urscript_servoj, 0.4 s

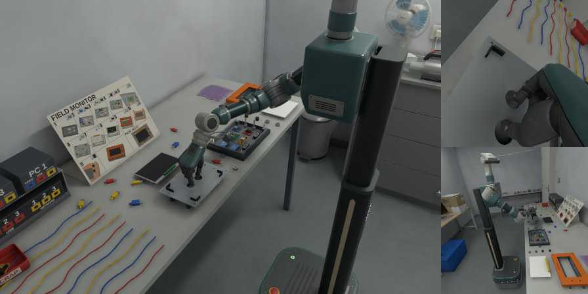R joints 44 4 -73 76 59 -52 -26, 439 227 846, 0 5 -100, 7 100 5, 8, tips 15 30 124, 16 60 126, 7 45 63, -10 42 57, -22 41 51. Torso joints 803. Base. Camera -195 1072 1715, 43 -70 -57, -86 -51 -2
servoj([0.7625, 0.0773, -1.2807, 1.3323, 1.0315, -0.8992, -0.4620])
rq_move(235)
set_thumb([0.015, 0.030, 0.124])
set_index([0.016, 0.060, 0.126])
set_middle([0.007, 0.045, 0.063])
set_ring([-0.010, 0.042, 0.057])
set_little([-0.022, 0.041, 0.051])
set_torso([0.803])
set_base([0.000, 0.000, 0.0000])

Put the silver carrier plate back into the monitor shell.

servoj([0.7737, 0.0910, -1.2731, 1.3680, 1.0315, -0.9230, -0.4414])
rq_move(255)
set_thumb([0.016, 0.039, 0.122])
set_index([0.017, 0.050, 0.123])
set_ring([-0.010, 0.042, 0.056])
set_little([-0.021, 0.041, 0.051])
set_base([0.000, 0.000, 0.0002])
